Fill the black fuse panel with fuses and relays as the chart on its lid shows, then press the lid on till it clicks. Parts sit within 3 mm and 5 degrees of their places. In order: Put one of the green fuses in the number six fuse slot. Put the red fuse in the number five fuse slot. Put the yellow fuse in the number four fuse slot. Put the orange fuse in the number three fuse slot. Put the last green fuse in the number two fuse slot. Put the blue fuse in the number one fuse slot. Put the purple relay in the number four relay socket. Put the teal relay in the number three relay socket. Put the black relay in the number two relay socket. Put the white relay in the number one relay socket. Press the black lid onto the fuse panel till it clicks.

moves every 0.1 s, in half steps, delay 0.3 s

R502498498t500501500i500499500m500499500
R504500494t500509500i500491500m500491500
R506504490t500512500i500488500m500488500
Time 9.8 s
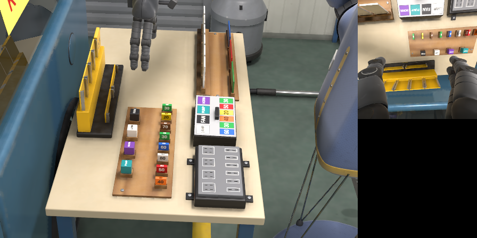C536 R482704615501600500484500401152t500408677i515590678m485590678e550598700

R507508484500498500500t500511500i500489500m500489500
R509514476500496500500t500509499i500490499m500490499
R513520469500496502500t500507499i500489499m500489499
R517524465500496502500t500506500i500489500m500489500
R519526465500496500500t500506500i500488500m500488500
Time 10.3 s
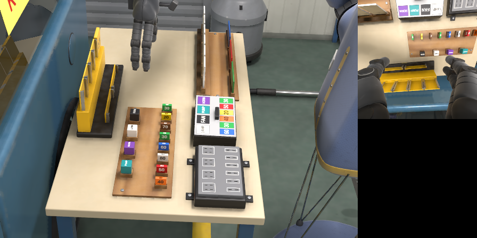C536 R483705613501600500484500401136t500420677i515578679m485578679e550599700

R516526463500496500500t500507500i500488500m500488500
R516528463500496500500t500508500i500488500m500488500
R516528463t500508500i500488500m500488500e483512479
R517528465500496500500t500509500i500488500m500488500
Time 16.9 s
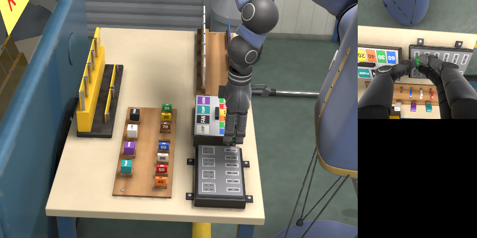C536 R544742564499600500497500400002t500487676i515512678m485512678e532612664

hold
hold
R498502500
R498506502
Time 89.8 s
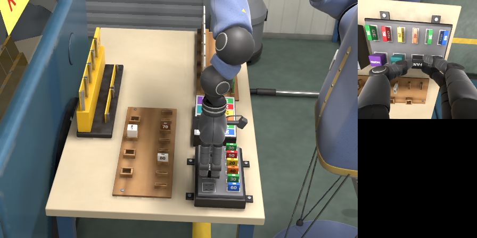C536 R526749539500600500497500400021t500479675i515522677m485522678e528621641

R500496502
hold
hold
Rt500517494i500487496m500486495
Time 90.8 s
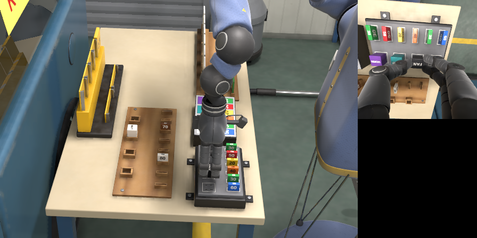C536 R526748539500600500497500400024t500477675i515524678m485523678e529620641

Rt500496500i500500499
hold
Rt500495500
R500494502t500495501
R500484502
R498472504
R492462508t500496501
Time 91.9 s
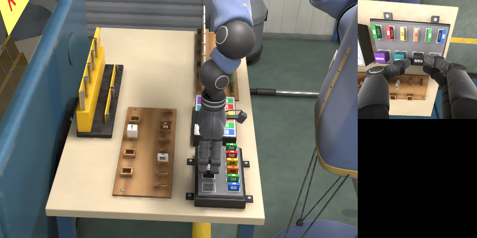C536 R525744540500600500497500400031t500472675i515525677m485525678e530617642

R425496569e494502558
R425498569t500499501e496502554
R425498569e498502550
R425498567t500499500e498504546
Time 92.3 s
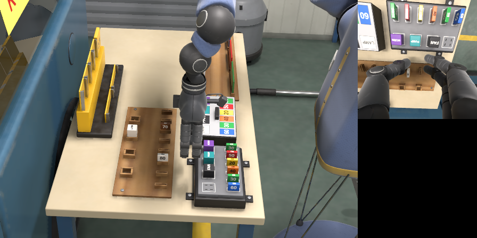C536 R512740552500600500497500400032t500472676i515526678m485527678e530615654

R425496569e498504542
R423498569e498504540
R425502567e497508534
R425506567e495512532
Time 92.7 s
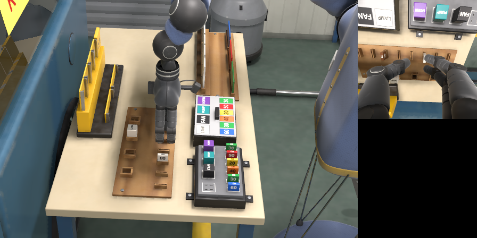C536 R496741567501600500497500400034t500471677i515527678m485527678e530615665

R436524557e489522524
R456548540e481534515
R477560519e476538505
R492548506
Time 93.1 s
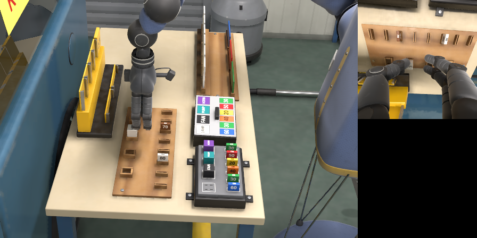C536 R480741582501600499497500400034t500471676i515527678m485527678e530617673

R500528498
hold
hold
hold
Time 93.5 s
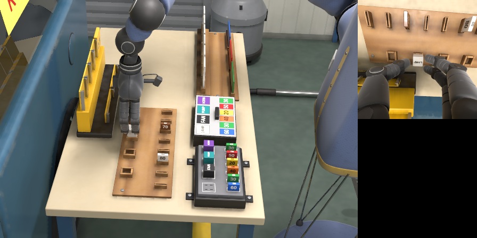C536 R473752588501600500497500400034t500471676i515527678m485527678e526623676

hold
hold
R502498496
hold
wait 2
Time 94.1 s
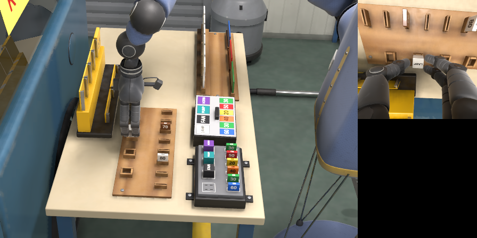C536 R473753588500600500497500400034t500471676i515527678m485527678e525624676

R504498498t500505500i500496500m500494499
hold
Rm500495500
Rt500505500i500496500m500499500
Rt500499500i500496500m500501500
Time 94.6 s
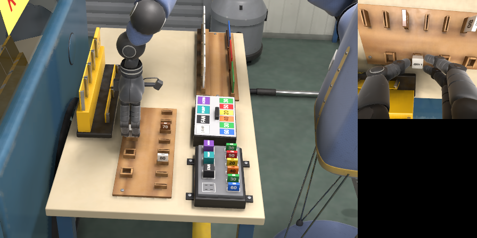C536 R473753587500600500497500400030t500473676i515525678m485525678e525624675

Rt500505498i500497499m500495498
Rt500518492i500487495m500484494
R502498498t500531486i500478491m500476491
Rt500533483i500475489m500474489
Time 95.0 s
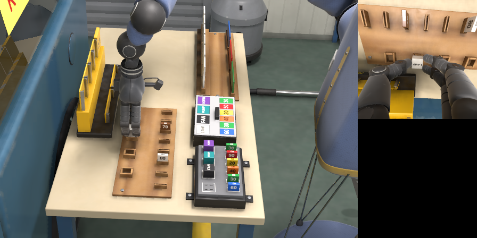C536 R473753587500600500497500400026t500475677i515523678m485524678e525624675

Rt500532484
R502488498i500475489
R502474498t500531485
R504450494
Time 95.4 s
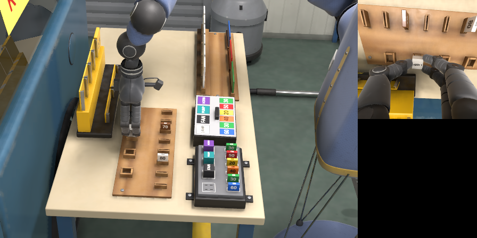C536 R474753587500600500497500400021t500478675i515522677m485522677e525624675

R510428490e524462495
R525424471
R548438448
R563462427
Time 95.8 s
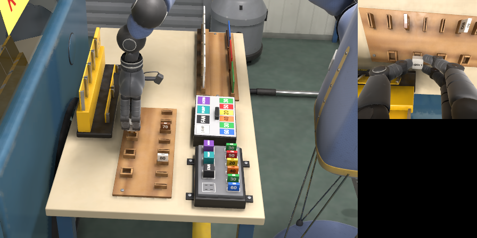C536 R474746587500600500497500400021t500478675i515522677m485522677e527621676

R569484419e502492452
R572496415e500498446
R574500415e498502446
R574500415e498504444
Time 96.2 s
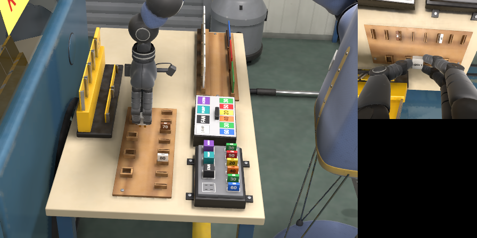C536 R484735576500600500497500400021t500478675i515522677m485522677e531614671

R574498415e498504442
R572498415e499506440
R573498417e501506438
R573500417e503508436
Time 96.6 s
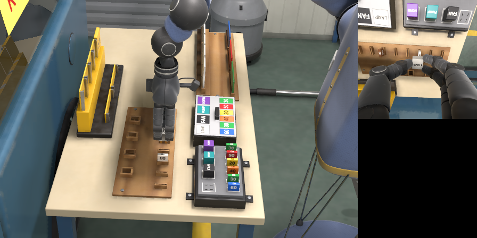C536 R499736558500600500497500400021t500478675i515522677m485522677e532613659

R573498417e505508434
R571506419e503512432
R569518423e501518432
R553532440
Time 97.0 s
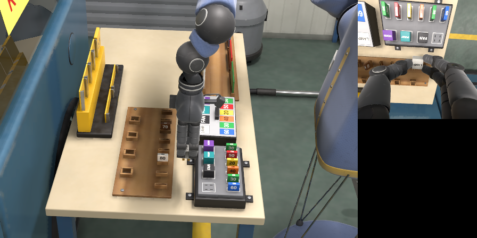C536 R514736541500600500497500400021t500478675i515522677m485522677e533613645

R531542467
R510534492
R502516502
hold
